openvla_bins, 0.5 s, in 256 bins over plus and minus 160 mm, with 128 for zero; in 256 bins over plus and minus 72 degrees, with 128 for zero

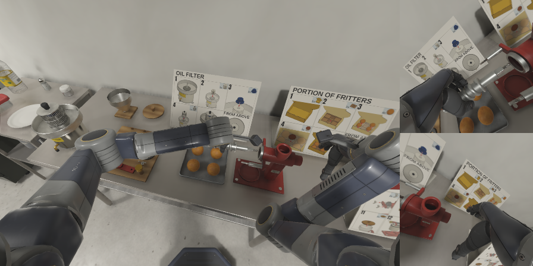R 380 84 522, 0 64 76, 42 -69 58, 96, tips 15 -12 123, 21 106 124, 4 106 125, -13 107 122, -28 104 102. L 92 48 661, 0 64 77, -25 74 -62, 28, tips 15 -24 124, 21 -67 125, 5 -67 125, -13 -68 122, -28 -68 109. Base. Head 0 50. Camera 1525, 0 -64 -77

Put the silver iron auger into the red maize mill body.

128 128 128 128 128 128 255 128 128 128 128 128 128 128 128 128 128 128 128 128 128 128 182 141 120 128 133 132 36 128 128 128 128 128 128 128 128 128 128 128 128 128 128 128 128 128 128 128 128
